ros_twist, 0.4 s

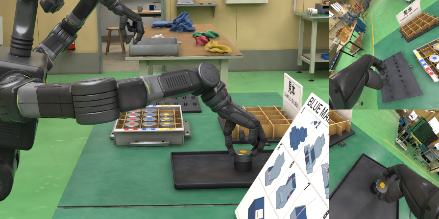R 647 -352 46, 3 -1 -100, 97 -26 3, 41, tips 15 17 124, 24 73 125, 6 74 125, -10 40 64, -21 40 58. L 441 334 258, 0 0 -100, -100 1 0, 13, tips 15 -32 124, 23 -61 125, 6 -61 125, -10 -40 65, -21 -39 60. Base. Camera 233 -1532 486, 17 95 -26, 98 -18 -2

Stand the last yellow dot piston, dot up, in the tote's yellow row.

right_twist: {linear: {x: 0.000, y: 0.000, z: 0.040}, angular: {x: 0.00, y: 0.00, z: 0.00}}
right_gripper: {position: 0.026}
right_thumb: {thumb_x: 0.000, thumb_y: 0.008, thumb_z: -0.003}
right_index: {index_x: 0.000, index_y: -0.007, index_z: -0.003}
right_middle: {middle_x: 0.000, middle_y: -0.007, middle_z: -0.002}
right_ring: {ring_x: 0.000, ring_y: 0.000, ring_z: -0.005}
right_little: {little_x: 0.002, little_y: 0.003, little_z: -0.004}
left_twist: {linear: {x: 0.000, y: 0.000, z: 0.000}, angular: {x: 0.00, y: 0.00, z: 0.00}}
left_gripper: {position: 0.013}
left_thumb: {thumb_x: 0.000, thumb_y: 0.000, thumb_z: 0.000}
left_index: {index_x: 0.000, index_y: 0.000, index_z: 0.000}
left_middle: {middle_x: 0.000, middle_y: 0.000, middle_z: 0.000}
left_ring: {ring_x: 0.000, ring_y: 0.000, ring_z: 0.000}
left_little: {little_x: 0.000, little_y: 0.000, little_z: 0.000}
cmd_vel: {linear: {x: 0.000, y: 0.000}, angular: {z: 0.000}}
